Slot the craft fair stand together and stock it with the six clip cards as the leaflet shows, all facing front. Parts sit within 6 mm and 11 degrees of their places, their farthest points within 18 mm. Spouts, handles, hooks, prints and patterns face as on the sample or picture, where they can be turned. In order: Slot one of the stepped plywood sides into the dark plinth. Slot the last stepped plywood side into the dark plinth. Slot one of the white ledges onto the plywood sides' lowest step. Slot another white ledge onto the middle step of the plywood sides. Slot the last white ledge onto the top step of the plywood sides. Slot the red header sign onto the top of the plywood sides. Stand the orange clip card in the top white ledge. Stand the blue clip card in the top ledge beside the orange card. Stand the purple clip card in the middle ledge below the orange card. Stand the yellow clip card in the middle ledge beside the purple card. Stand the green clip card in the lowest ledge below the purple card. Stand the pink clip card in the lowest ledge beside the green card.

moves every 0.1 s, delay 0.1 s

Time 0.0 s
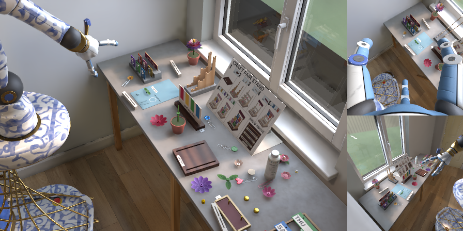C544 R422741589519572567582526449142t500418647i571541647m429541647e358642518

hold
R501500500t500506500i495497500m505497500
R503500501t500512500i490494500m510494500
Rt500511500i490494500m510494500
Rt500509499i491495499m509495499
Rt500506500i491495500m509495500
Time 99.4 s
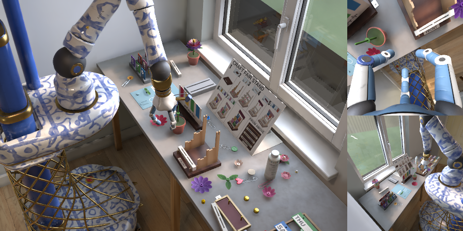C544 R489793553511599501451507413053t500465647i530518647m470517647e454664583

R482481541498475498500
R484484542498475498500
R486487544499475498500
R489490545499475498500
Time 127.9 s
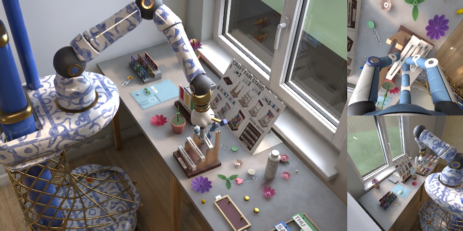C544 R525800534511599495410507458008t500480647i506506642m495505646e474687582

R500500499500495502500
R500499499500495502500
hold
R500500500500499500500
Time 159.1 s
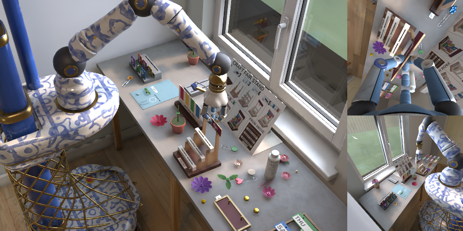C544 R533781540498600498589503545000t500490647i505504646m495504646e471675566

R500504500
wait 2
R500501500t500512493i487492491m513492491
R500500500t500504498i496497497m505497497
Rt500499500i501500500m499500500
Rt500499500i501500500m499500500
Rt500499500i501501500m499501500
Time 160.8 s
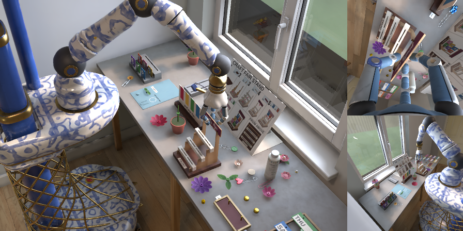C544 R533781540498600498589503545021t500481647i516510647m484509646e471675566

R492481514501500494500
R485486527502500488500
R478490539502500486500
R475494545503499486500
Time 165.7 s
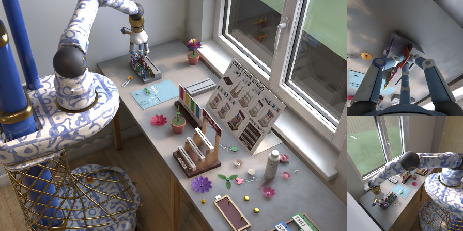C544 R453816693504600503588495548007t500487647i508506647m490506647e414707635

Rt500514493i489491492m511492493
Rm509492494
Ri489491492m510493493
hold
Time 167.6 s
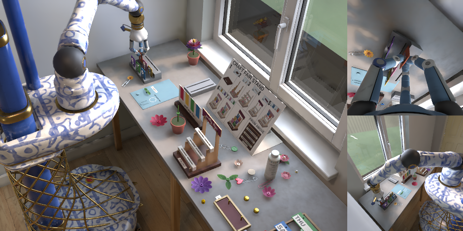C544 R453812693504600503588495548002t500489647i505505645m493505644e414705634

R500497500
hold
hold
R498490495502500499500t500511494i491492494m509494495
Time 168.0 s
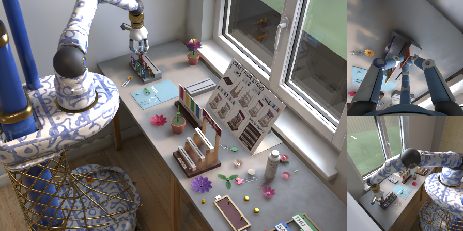C544 R453810693504600503588495548002t500489647i505505645m493505644e414704634

R496480488504500498500t500510495i493494495m506495496
R493469480506500498500t500508496i495495496m505496497
R491462473508500498500i496495497m504496497
R490457468510500497500t500507497m503497498
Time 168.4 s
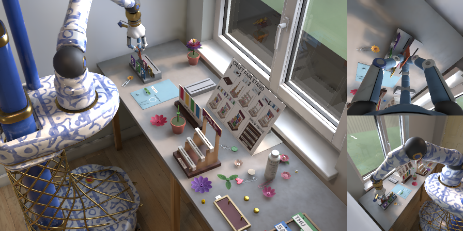C544 R451798686507599512587488547003t500489647i505505645m493506644e410685627

R490456465510500497500t500506497i497496498
R493459462508500497500m502497499
R496462460507500497500
R500465457506500497500t500506497i498496498
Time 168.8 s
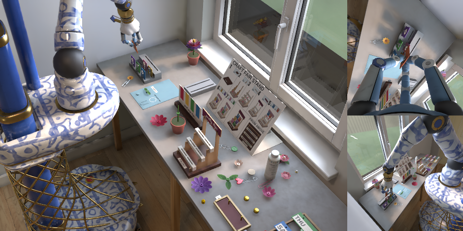C544 R448783672511596525587478545004t500488647i505506645m492506645e408667613

R505469454504500497500
R511475452502501497500m502498499
R515481451500501497500
R520487451498501497500i498497499
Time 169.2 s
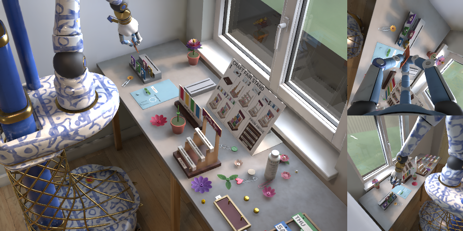C544 R451770652516594531586471543004t500488647i506506645m493506645e408652592

R523492450497501497500
R525496451496502497500
R527499451495502497500
R527500451494502498500
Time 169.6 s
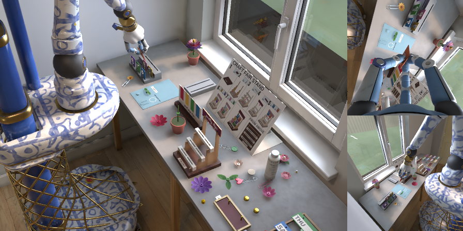C544 R461767631521594528585469543004t500488647i506506645m492506645e411646578

R528500451494502498500
R528500451494502497500e504498491
R528501451494502497500
R528501452495502497500
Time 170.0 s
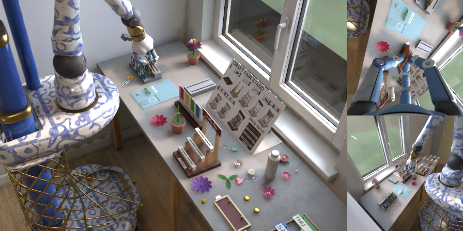C544 R472767610524595520585469543004t500488647i506506645m492506645e413644571

R528501451495502497500
R528500451494502497500
R528500452494502497500
R529501451494502497500
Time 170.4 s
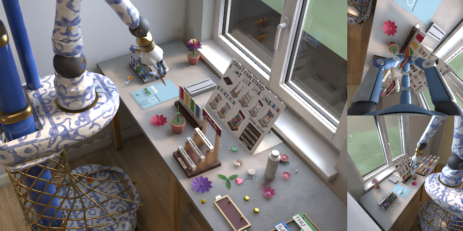C544 R483767589529595513584469543004t500488647i506506645m492506645e417644567

R529501451495502497500
R529501451495502497500
R529502451495502498500
R529504452496501499500
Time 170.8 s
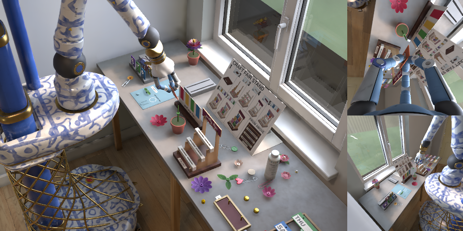C544 R496767568533594506584468543004t500488647i506506645m492506645e423645565

R530507453497501501500
R531509454498501502500e538513498
R533511457500500504500e542517497
R534514459501500506500
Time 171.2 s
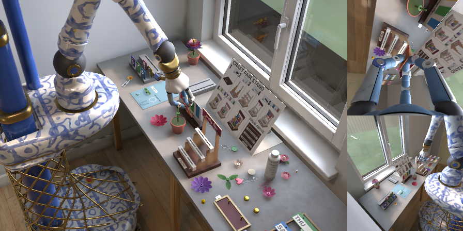C544 R509770547530595502585472544004t500488647i506506645m492506645e437649563

R534518460502499507500
R532523467503499508500
R528527475503499508500
R518525487
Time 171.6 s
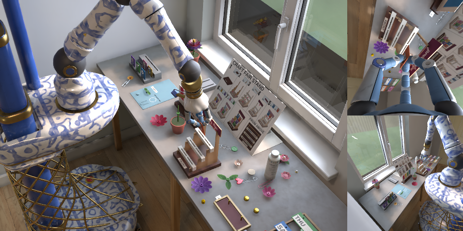C544 R522779532518598506588481544004t500488647i506506645m492506645e458661559

R508520497501500501500
R502511501
hold
hold
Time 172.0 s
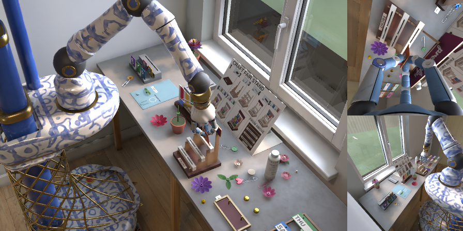C544 R526787530515599508588483544004t500488647i506506645m492506645e467669556

hold
hold
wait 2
R500500500499500499500
R500501501
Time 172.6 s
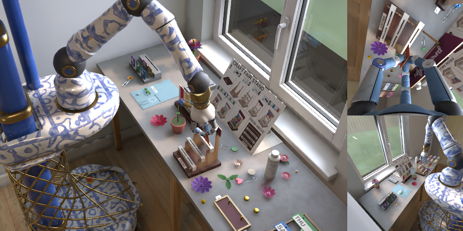C544 R526787530516598508588483544004t500488647i506506645m492506645e467669556

R501502501499501500500
R501502500
R502502500500500500500
R501502500
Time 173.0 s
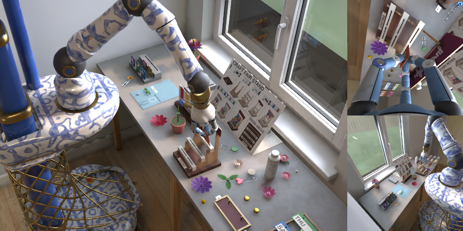C544 R526787530516598506588483544004t500488647i506506645m492506645e467669557

R501503500
hold
R501501500
hold
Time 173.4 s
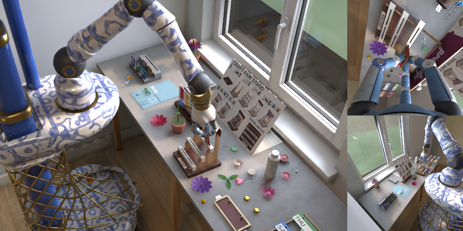C544 R527788530516598506588483544004t500488647i506506645m492506645e468670557

hold
hold
R500502500
R502504501
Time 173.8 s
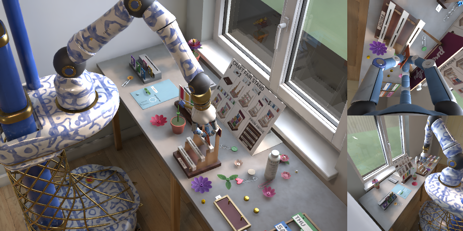C544 R527789530516598506588483544004t500488647i506506645m492506645e468670557

R503504501
R502503501
R501502501
Rm501497499
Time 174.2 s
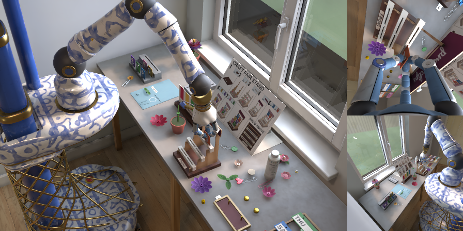C544 R528790531516598506588483544004t500488647i506506645m492506645e469671556

hold
hold
Rt500503499i499498499m501499499
Rt500501500i500500501m501500500
R500499500t500499500i501501500m499501500
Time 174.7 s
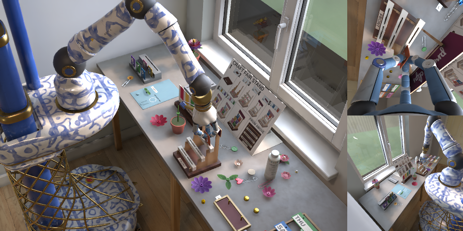C544 R528790531516598506588483544004t500488647i506506645m492506645e469671556

Rt500499500i502501500m498501500
Rt500498499i502501499m498501500
Rt500497499i503501500m497502500
Rt500496499i503502500m496503500
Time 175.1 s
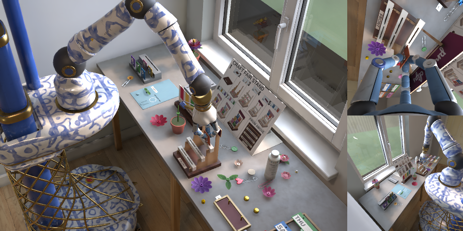C544 R528790531516598506588483544008t500486647i507507645m491507645e469671556

Rt500498500m496503500
Rm496503501
hold
Rm497503501
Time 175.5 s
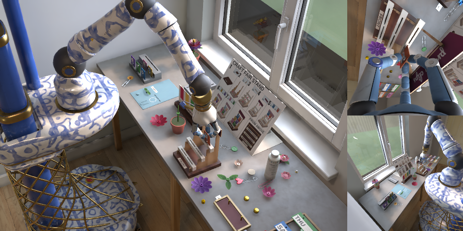C544 R528790531516598506588482544014t500483647i510509645m488508644e469671556

hold
Rm498503501
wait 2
R499490500t500498500i504501501m495504502
R497481503499500499500i505501501m493505502
R487480515499500498500i505501501m494504502
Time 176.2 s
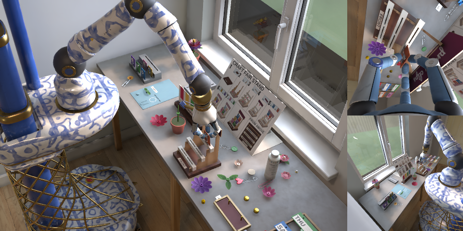C544 R528789531516598506588482544017t500482647i511509646m485509645e468670557

R477485528499500497500m498501501e474477516
R471489537500500496500i502500500m502498500e470476517
R468491541500500496500m503497500
R468492541500500497500
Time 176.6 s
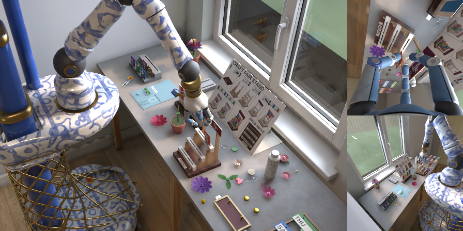C544 R518781544522597505587478544024t500481647i516510646m482512647e454658564

R468493543500499497500
R469494543500499498500
R470495542501500498500
R471496543502499499500
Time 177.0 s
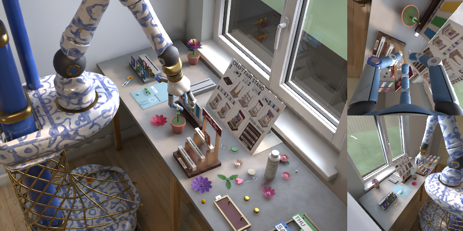C544 R506779560526596505586474544023t500481647i516510646m483510647e443652567

R471496544502499500500
R472497545502499500500
R473498545503499501500
R474499545504498502500
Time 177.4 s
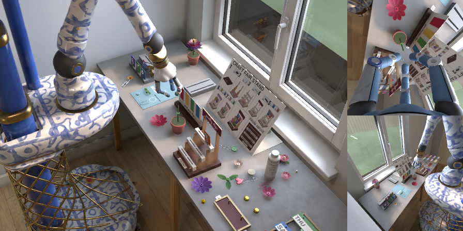C544 R493777579528596508585472544023t500481647i516510646m483510647e432649572

R475500545504498502500
R476501546503499503500
R477503547502499503500
R478506547501499503500e487507528
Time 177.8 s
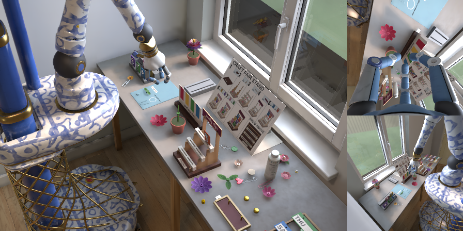C544 R482777599525596513585472545023t500481647i516510646m483510647e425648579

R479509547501499503500e487510531
R481512548500499504500e488514535
R483515548499499504500e487518537
R484518547498500504500
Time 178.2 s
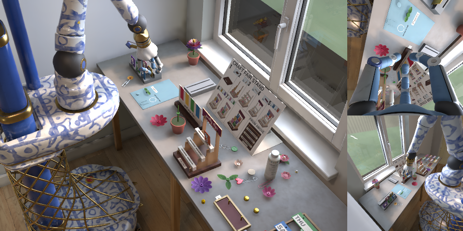C544 R473781619520597513586476546023t500481647i516510646m483510647e419653593

R485520546497500503500
R487522546495500503500
R488524546495500504500
R489525545495500504500
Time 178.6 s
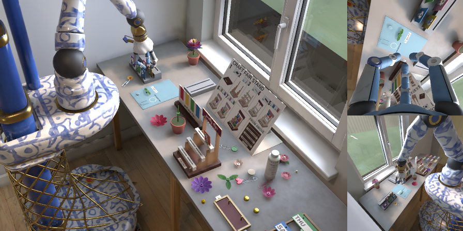C544 R466790640515599508587483547023t500481647i516510646m483510647e412665611

R490526544494500504500
R491528540494500504500
R492529533496500503500
R496526519
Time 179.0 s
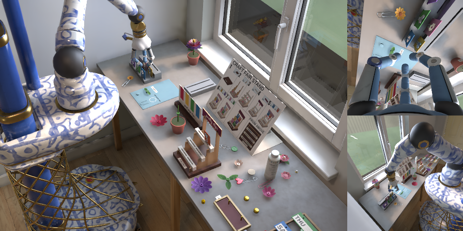C544 R461802658509600498588493548023t500481647i516510646m483510647e409683625

R499520507500500501500
R500511500e501509504
hold
hold
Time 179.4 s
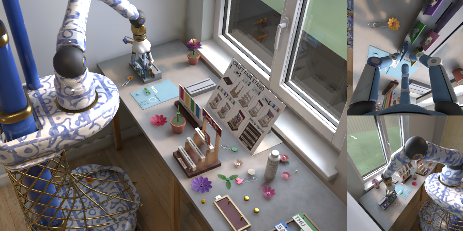C544 R459811663507600496588496548023t500481647i516510646m483510647e409692630

R501499500
hold
hold
hold
R500506500500499499500t500505500i496497500m505497499
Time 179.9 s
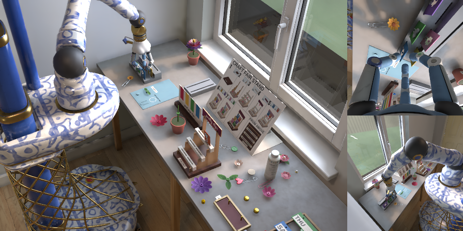C544 R459811663507600496588496548023t500481647i516510646m483510647e409692630

R500512500
R500513500t500506500i496498500m505497500
R501511499t500505500i496498500m504497500
R500507499t500506500i496498500m504497500
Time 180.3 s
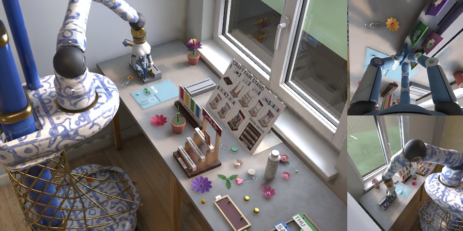C544 R459815663508600496587495548013t500486647i513507647m488507647e410694631

Rt500500499i496497500m500499500
R500500500t500504498i497498498m504497498
Rt500508496i493495495m509494495
Rt500513494i489492492m514491491
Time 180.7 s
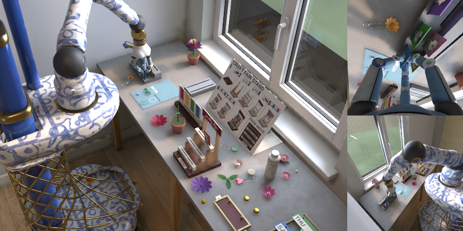C544 R459816663508600496587495548008t500487647i509506647m490506647e410695632

Rt500514493i489492492m513491491
Ri492492494m510491493
Rt500513493m511492492
hold
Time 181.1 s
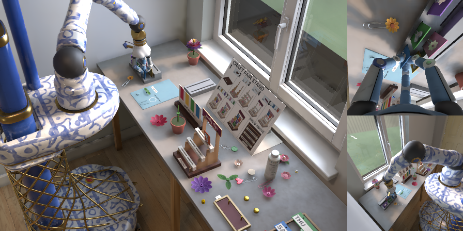C544 R459816663508600496587495548003t500489647i506505644m494505645e410695632

Ri493492495
hold
R500499500
R500498500
R500497500
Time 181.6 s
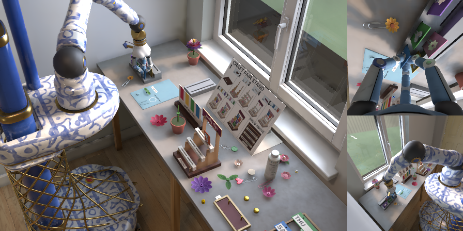C544 R459816663508600496587495548002t500489647i506505644m494505645e410695632

R500496500i494491495
R500495500
R501493500
R501492500
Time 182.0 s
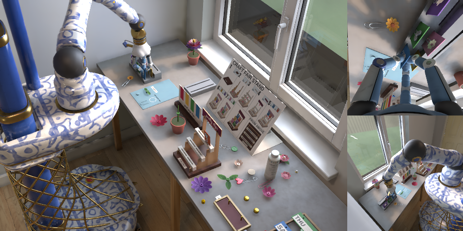C544 R459814663508600496587495548002t500489647i507505644m494505645e410694631

R500492500
R500493500
R500495500
Rt499513493i495491496
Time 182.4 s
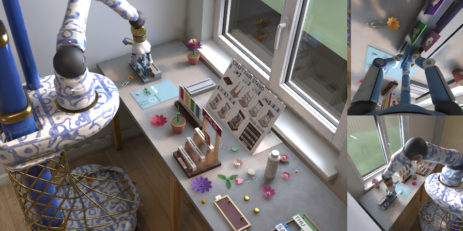C544 R459811663508600496587495548002t500489647i507505644m495506644e409692630

hold
hold
hold
R503491494501500499500t499513493i496492496m508492494
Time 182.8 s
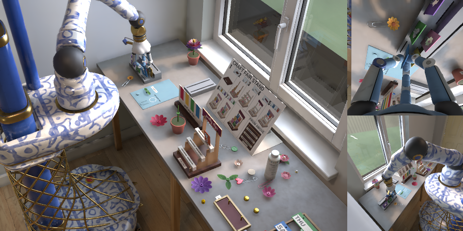C544 R459811663508600496587495548002t500489647i508504645m496506644e409692630

R506482487503500498500t499511495i498493498m506493496
R509473478505499497500t499510495i499495498m504494497
R513466472506499496500t499509495i500496499m503495497
R515462467507500496500t499508496i500497499m502495498
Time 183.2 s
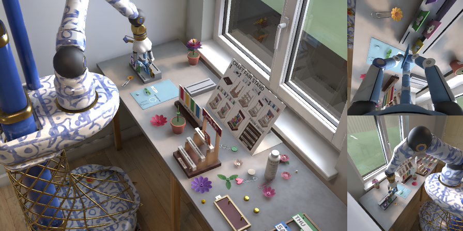C544 R463803657512599502587489549003t500488647i508504645m495506644e410683626

R516461465508500496500t499508496i500498499m501495498
R516462464507500495500t499507497i500498500
R517464463506500495500t499507497e507464460
R518467461505499496500t499507497i500498500e507469459
